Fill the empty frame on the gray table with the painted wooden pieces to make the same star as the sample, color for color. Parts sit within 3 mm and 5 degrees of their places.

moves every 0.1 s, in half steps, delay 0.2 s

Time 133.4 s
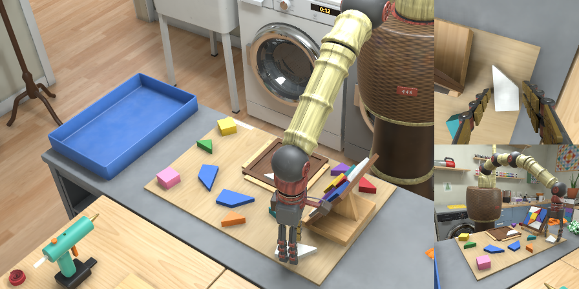C540 R523788492500600500465501406063e574667569

hold
R502494504500500500481
hold
hold
R504496502
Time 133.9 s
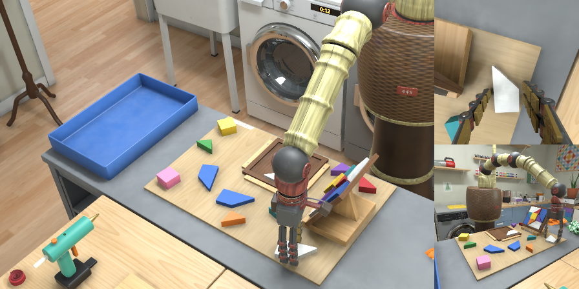C540 R523788492500600500465500406063e574667569

hold
hold
hold
hold
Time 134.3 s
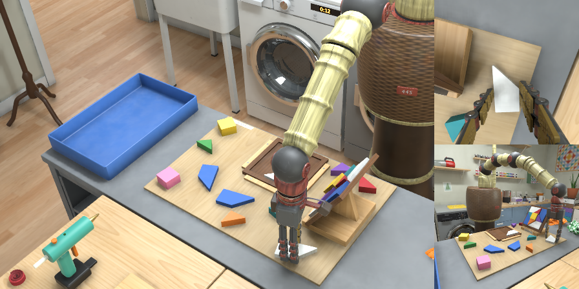C540 R523788492500600500465501406049e574667569

R502496502500500500494
hold
hold
hold
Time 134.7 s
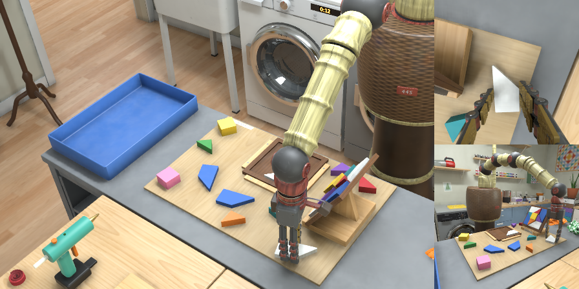C540 R523788492500600500465501406049e574668569

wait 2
R504486504
R502472504
R495456512498502502500
R485450525
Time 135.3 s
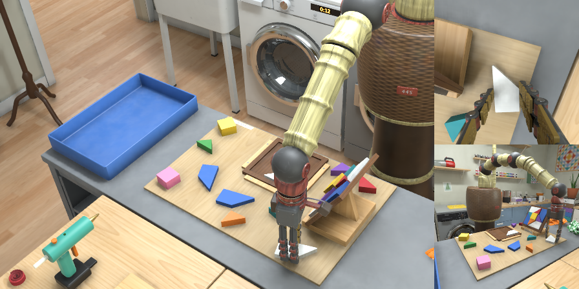C540 R523788492501600501465501406049e574667569

R473456544500504500500
R462466558502506498500
R456482580502508498500
R458492594500510500500
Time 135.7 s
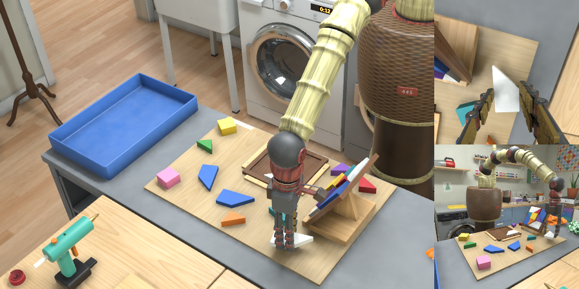C540 R520780496500600499463499407049e573657572

R467496603500510500500
R479496606500510500500
R493494608502508500500
R505496609502508500500
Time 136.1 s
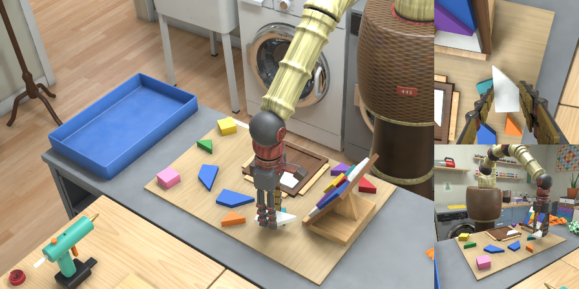C540 R512778514501600499457500410049e567647581

R517496608502510500500
R523498607502510500500
R530496604502510500500
R534496604502510500500
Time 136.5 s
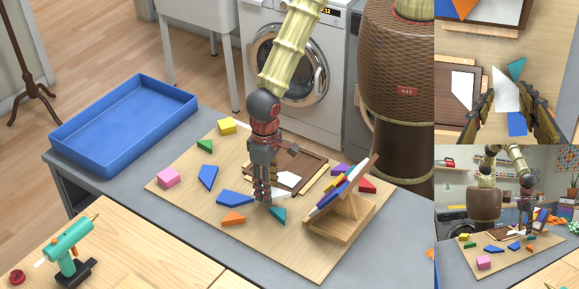C540 R511778536500600499451499413049e565635591

R536496602502510500500
R538498604502508498500
R536498604502508498500
R532498602500510500500
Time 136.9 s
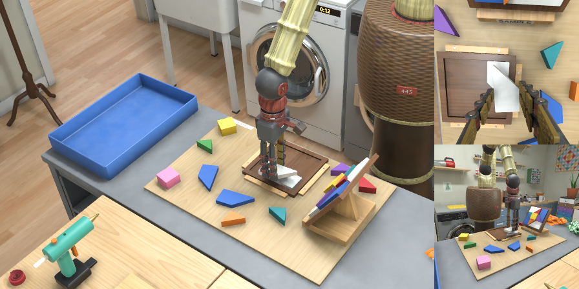C540 R518778558500600499445499416049e566625601

R527506591500508500500
R522514579502506500500
R514516556502506500500
R508510535
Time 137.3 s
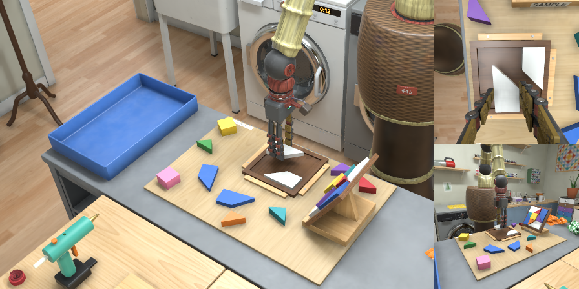C540 R524779578500600499440499420049e567618611

R504502517
R503498506
hold
hold
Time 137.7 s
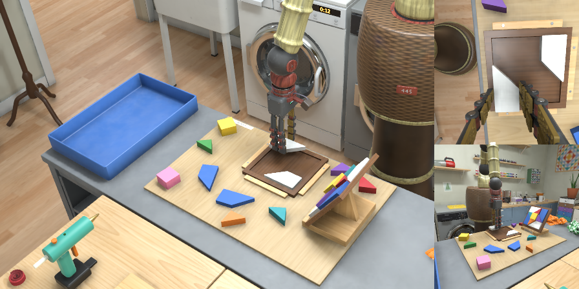C540 R526782586500600500438500422049e565619614

R504502500
R504510498
R504516498
R502518498
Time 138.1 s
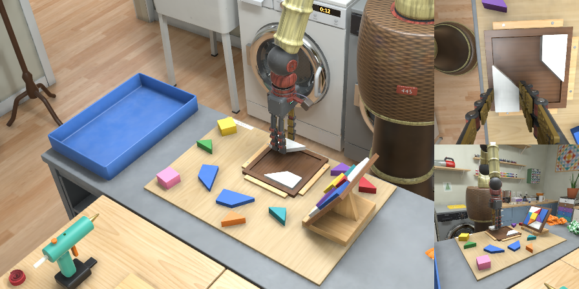C540 R526782586500600500438500422049e565619614

R502514502
R503508506
R501502506500500500500
R504502504
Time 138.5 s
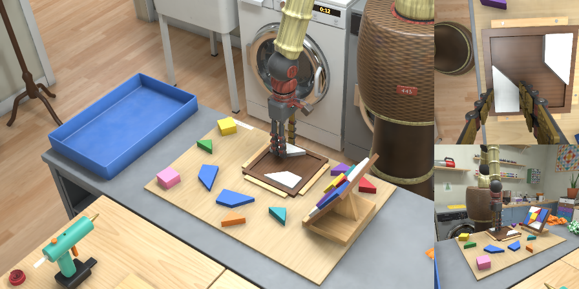C540 R526786586500600500438500422049e564622613

hold
hold
R502500502500500500510
R502500502500500500507
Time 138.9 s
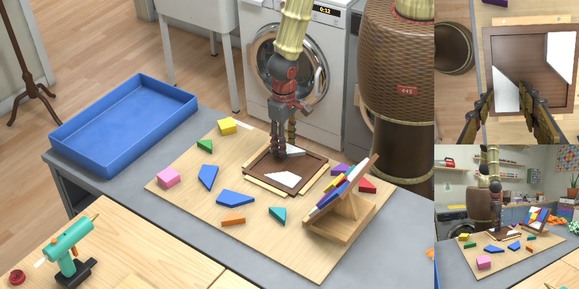C540 R526787587500600500438500422049e563623613

hold
hold
hold
hold
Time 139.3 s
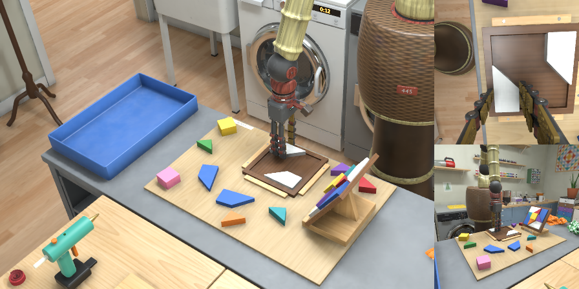C540 R526787587500600500438500422051e563623613

hold
hold
R504486500
R502474500500500500507
R495460493500498500500
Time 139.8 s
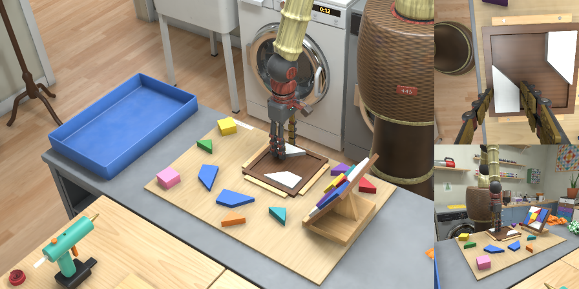C540 R526787587500600500438500422056e563623613

R488452483
R473454467500496500500
R461462452500494500500
R448478436500492500500
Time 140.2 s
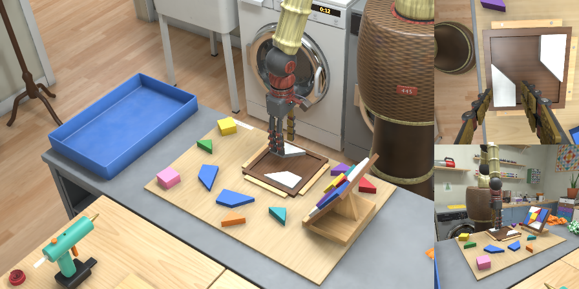C540 R525781585500600500439500421058e565619613

R443490430500490500500
R439496427500490500500
R437496425498490502500
R439496425498492502500
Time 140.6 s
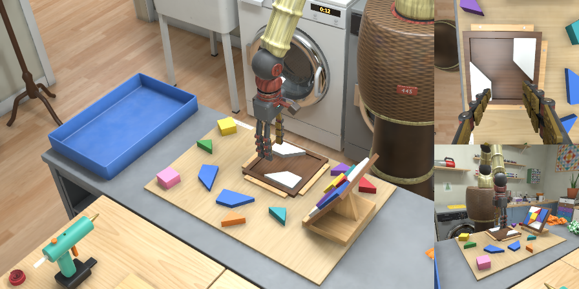C540 R514776573501600501443501418063e563621609

R439496427498492502500
R439498427500490502500
R441504428500490502500
R446512434498492502500
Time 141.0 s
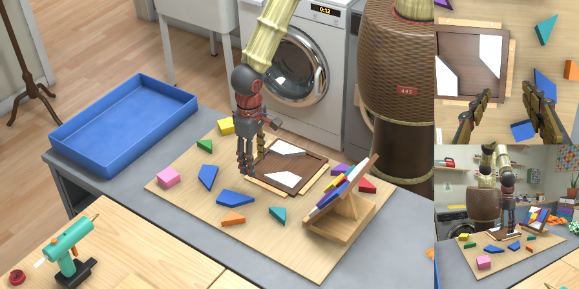C540 R501776557501600500448501414063e559631602

R455516445498494502500
R470514463498496502500
R484508478498496502500
R495500491
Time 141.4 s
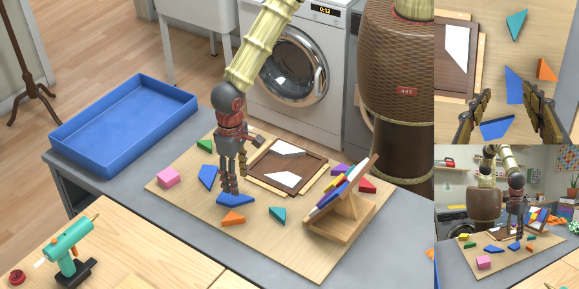C540 R489779543501600501454501411063e554645596

hold
R502496502
hold
hold
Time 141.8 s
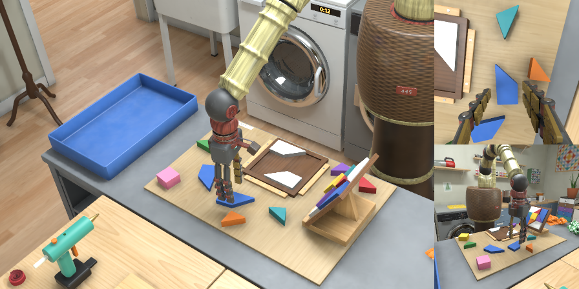C540 R486780540501600500455500411063e553650595

hold
R502506500
R502516502
R502526502
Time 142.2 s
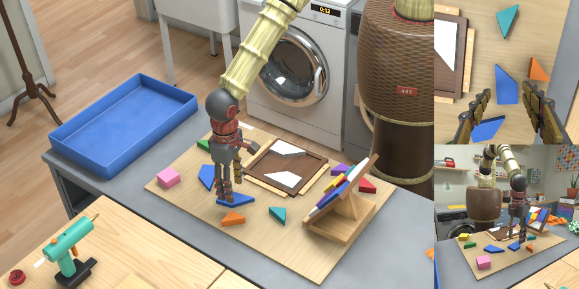C540 R486781540500600500455500411063e553650595

R502526502
R504524502
R502514500
R502504500
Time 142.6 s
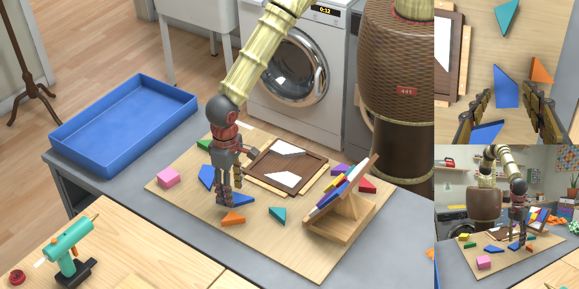C540 R486786540501600500455500411063e552654594

hold
hold
R504496502500502500481
hold
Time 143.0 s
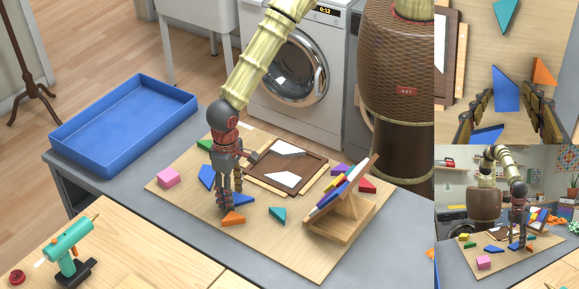C540 R486788540500600500455500411063e552656594

R504496502500500500500
hold
hold
hold
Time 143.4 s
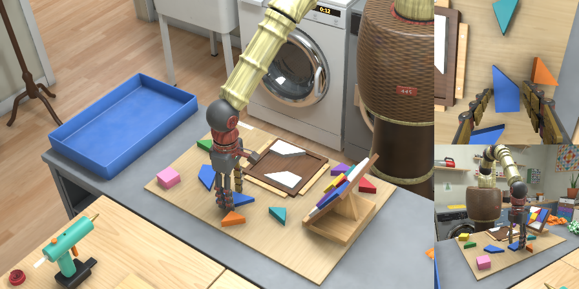C540 R486789540501600500455500411062e552656594

hold
hold
hold
R502496500500500500494
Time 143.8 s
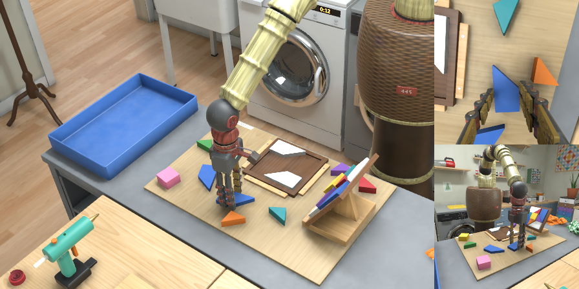C540 R486789540501600500455500411049e552656594

hold
hold
hold
hold
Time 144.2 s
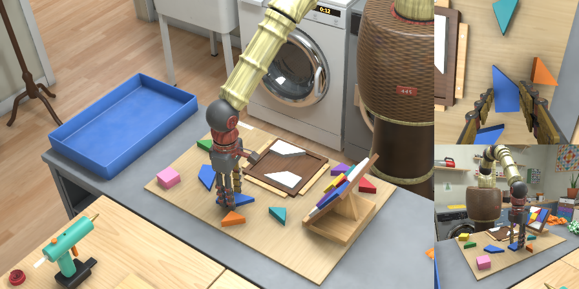C540 R486788540501600500455500411049e552656594

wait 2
R504484502
R504472504
R507456509500492502500
R514452518500482500500
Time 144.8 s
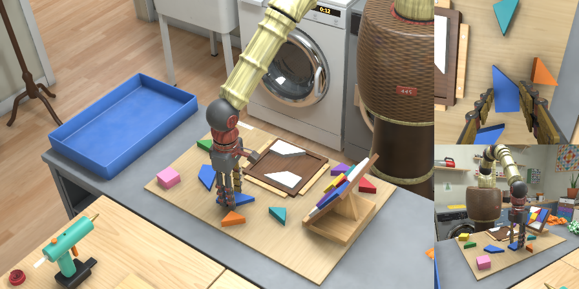C540 R486787540501600500455500411049e552656594

R525454531500466500500
R534466544500450500500
R543482555502436500500
R546492559502428498500
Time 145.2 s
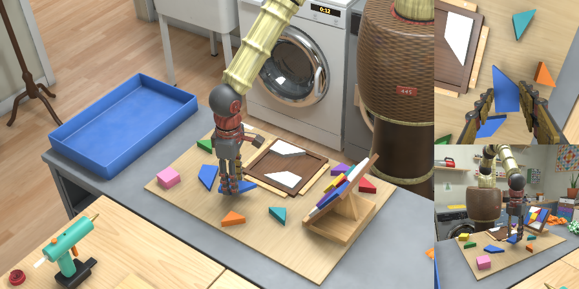C540 R489779545500600500471500404049e554646596

R550498563502424498500
R548496563500424500500
R550496565500424500500
R548496563502424500500
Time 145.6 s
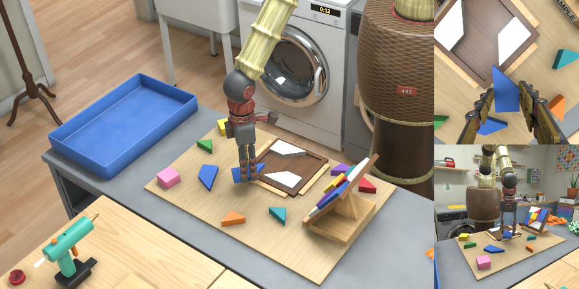C540 R498778557500600500522500403049e557635602

R544506557502432500500
R537514548502442500500
R527516535502458498500
R516510522500474500500
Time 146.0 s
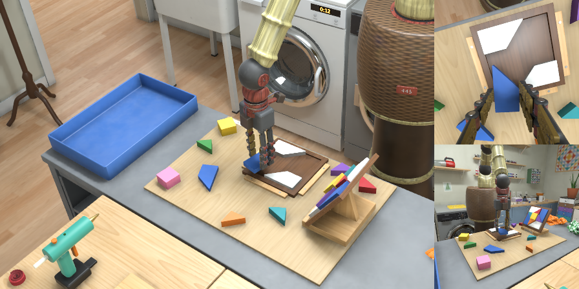C540 R507779569500600500567500426049e560627607

R509502511500488500500
hold
hold
hold
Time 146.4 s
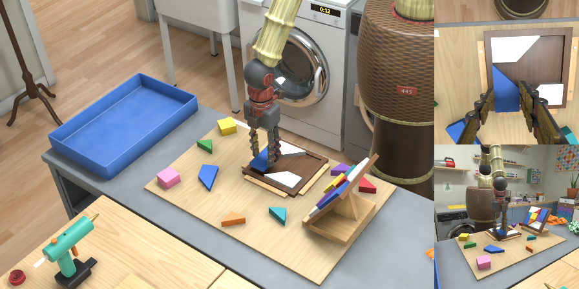C540 R510781573500600500579500438049e560627609

R502502502
R502510502
R502516502
R502516500
R500512500
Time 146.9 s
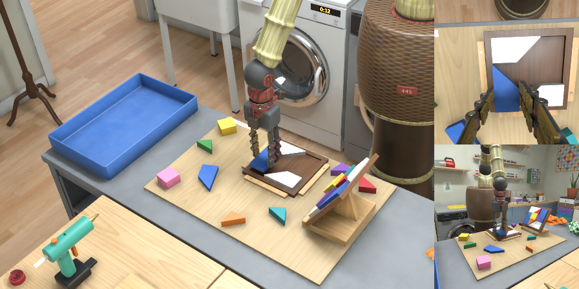C540 R510783573500600500579500438049e560628608

R500508500
R500504502
R500502502
R502500502
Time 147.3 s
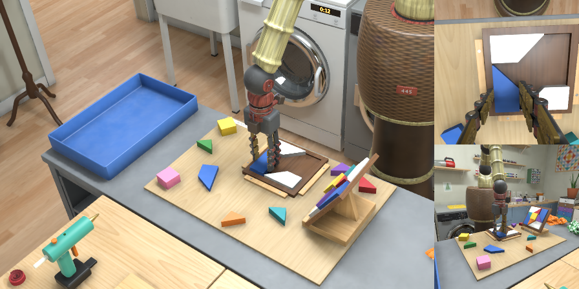C540 R510786573500600500578500438049e559630608

hold
hold
R502498500500500500510
R502498500500500500507
hold
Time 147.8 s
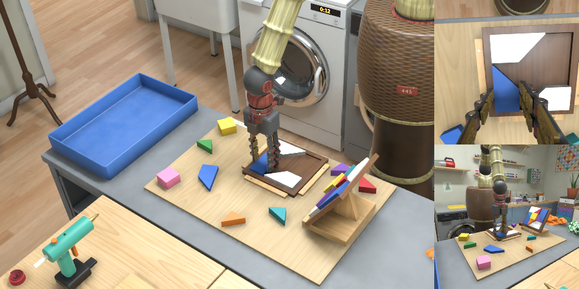C540 R509787573500600500578500438049e558631608

hold
hold
R504496502
hold
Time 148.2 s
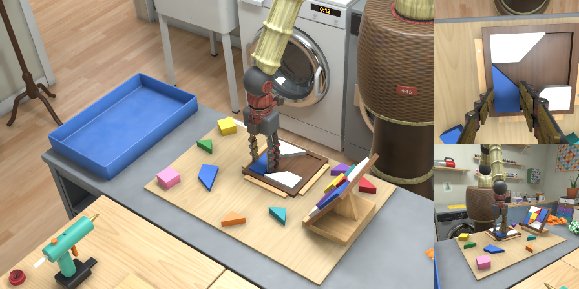C540 R509787573501600500578500438052e558631607

hold
hold
hold
R502486500
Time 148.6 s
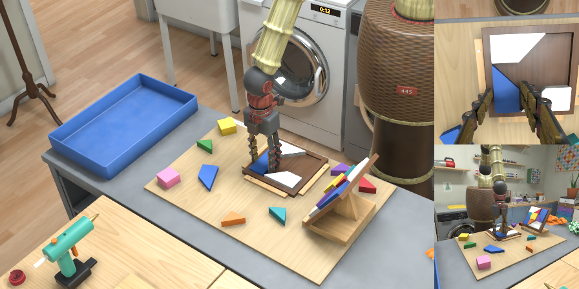C540 R510787573501600500578500438056e558631608

R500474500500500500507
R490458499500498502500
R478450500500494500500
R456452498500486500500
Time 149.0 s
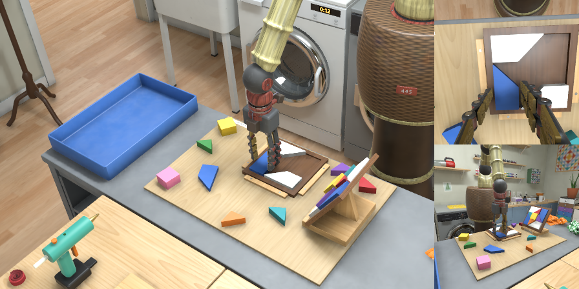C540 R509784573501600500578500438056e559629608

R434462493500480500500
R416478491500476500500
R404492490500472500500
R401500490500470500500
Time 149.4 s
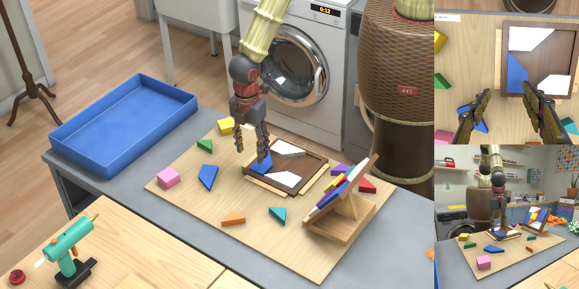C540 R498776572500600500585500447063e557627610

R403504490500472502500
R414510491500474502500
R428516493500478504500
R450514497498484504500
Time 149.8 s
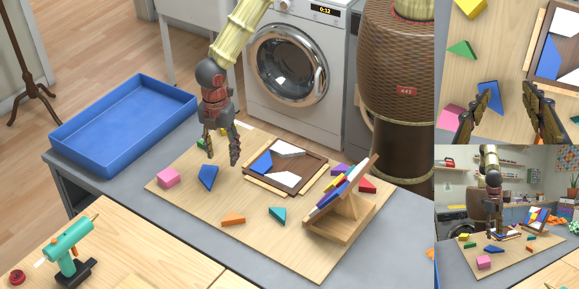C540 R477777569501600500594499465063e548638610

R470508497498490502500
R488500499
hold
hold
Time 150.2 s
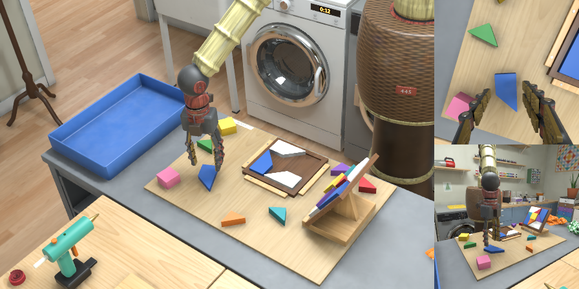C540 R467780568501600500597499475063e543649610

hold
R502508498500500502500
R502518496
R504528498
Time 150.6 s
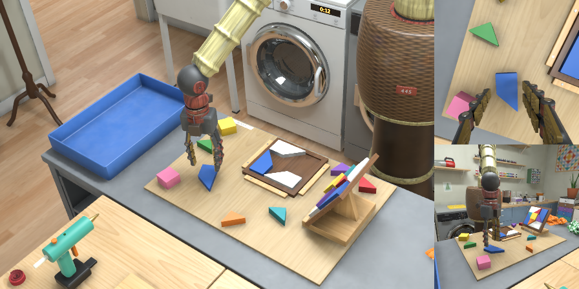C540 R467780568501600500597499475063e543650610

R502528500
R504524502
R504512500
R504504500
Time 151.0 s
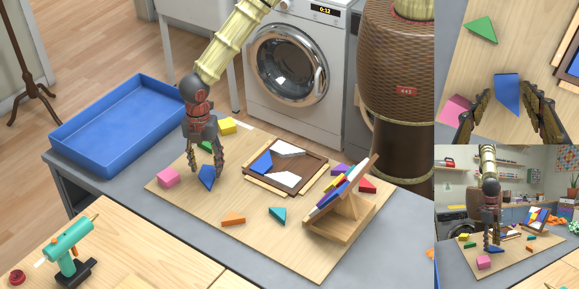C540 R467787568500600500597500475063e542654610

hold
hold
R502494502500500500481
hold
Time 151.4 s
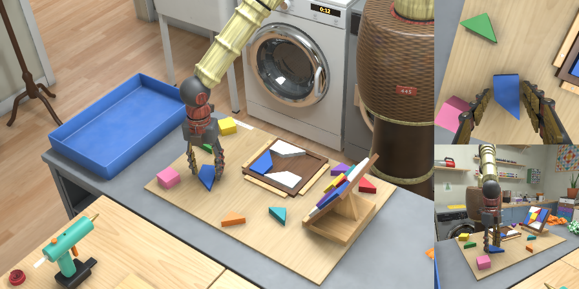C540 R467788567500600500597500475063e542656609

hold
hold
hold
hold
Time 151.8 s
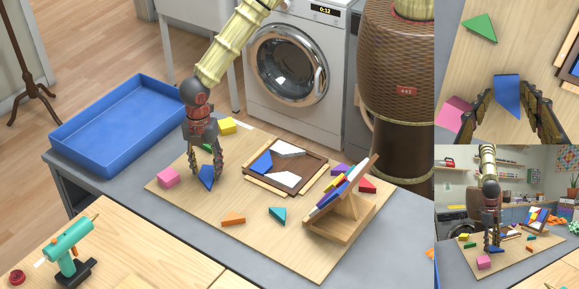C540 R467788567500600500597500475054e542656609

hold
hold
R504496500500500502494
hold
